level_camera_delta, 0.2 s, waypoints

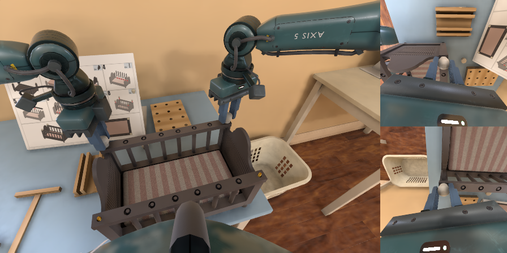R 104 326 368, 0 100 0, -85 0 -52, 25. L -214 325 278, -1 100 1, -4 -1 100, 26. Base. Head 0 45. Camera 512, 0 71 71, 100 0 0

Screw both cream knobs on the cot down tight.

R500500501501557500495 L500501500499555500495 B500500500
